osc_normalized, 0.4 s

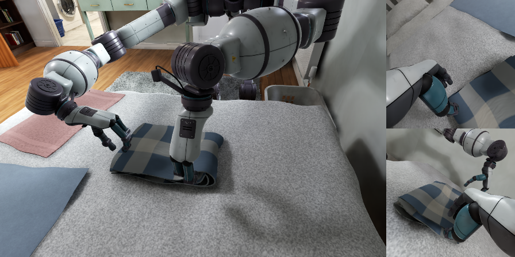R 912 -305 64, 2 27 -96, -1 96 27, 35, tips 21 28 153, 30 83 155, 6 85 155. L 981 -38 123, -39 2 -92, -92 4 39, 60, tips 22 -18 153, 30 -98 155, 5 -98 155. Camera 1357 73 544, -75 -20 -63, -22 97 -5

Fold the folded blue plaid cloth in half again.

[-0.019, 0.017, -0.120, -0.060, 0.023, 0.029, 0.56, 0.001, 0.033, -0.006, 0.000, -0.019, -0.003, 0.000, -0.016, -0.003, -0.001, 0.000, 0.001, 0.000, 0.000, 0.000, -0.01, 0.000, 0.000, 0.000, 0.000, 0.000, 0.000, 0.000, 0.000, 0.000]
